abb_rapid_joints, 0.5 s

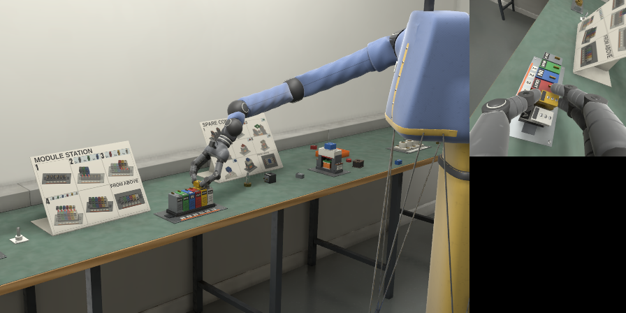R joints 63 23 -80 83 -39 -28 156, 945 122 121, 49 46 -74, 81 -55 20, 22, tips 0 -23 176, 15 14 176, -15 28 178. Torso joints 884. Base. Camera 690 2529 853, 5 -97 -25, -100 -5 1
MoveAbsJ [63.3,22.6,-79.5,83.5,-39.1,-27.7,155.7], vmax, fine, tool0;
g_MoveTo 21.7;
Set_thumb [0.0,-23.3,176.4];
Set_index [15.2,14.3,175.6];
Set_middle [-15.2,27.5,178.3];
Set_torso [884.3];
Set_base [0.0,0.0,0.0];

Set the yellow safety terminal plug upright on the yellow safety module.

MoveAbsJ [63.1,22.5,-79.6,83.7,-39.0,-28.0,155.7], vmax, fine, tool0;
g_MoveTo 8.1;
Set_thumb [0.0,-19.5,175.4];
Set_index [15.2,18.4,176.6];
Set_middle [-15.2,18.2,175.6];
